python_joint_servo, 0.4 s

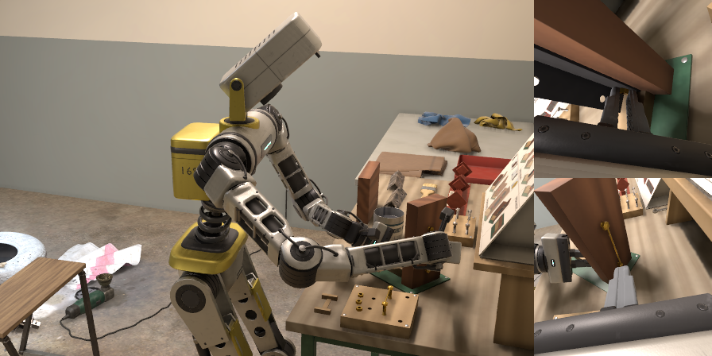R joints 57 35 -54 69 116 -68 108, 547 -90 963, 5 88 -47, 100 -5 0, 0. L joints 24 14 -62 106 -31 -81 3, 485 40 874, 89 10 -44, -36 -43 -83, 12. Torso joints 426. Base. Camera 477 -1584 1667, -21 92 -33, 97 22 0
right.servo_j([0.993, 0.605, -0.935, 1.212, 2.032, -1.183, 1.882])
right.gripper.move(0.000)
left.servo_j([0.422, 0.245, -1.088, 1.844, -0.549, -1.417, 0.052])
left.gripper.move(0.012)
torso.move(0.426)
base.move(0.000, 0.000, 0.000)

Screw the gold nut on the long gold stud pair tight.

right.servo_j([0.994, 0.604, -0.935, 1.211, 2.033, -1.184, 1.883])
left.servo_j([0.435, 0.232, -1.211, 1.735, -0.800, -1.432, 0.067])
left.gripper.move(0.027)
